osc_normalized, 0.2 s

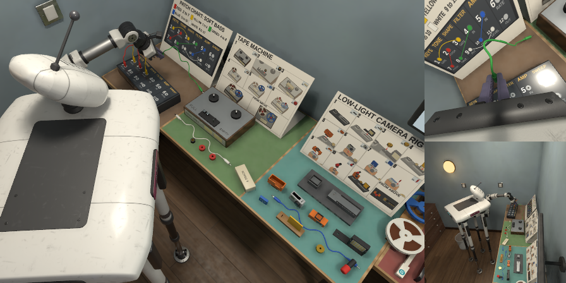R 769 -152 193, 38 -43 -82, -91 -32 -26, 10. Base. Camera -401 -349 1129, 58 -2 -82, -5 -100 -1

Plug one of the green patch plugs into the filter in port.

[-0.092, 0.106, -0.085, -0.276, 0.018, 0.195, 0.99, 0.000, 0.000, 0.000]
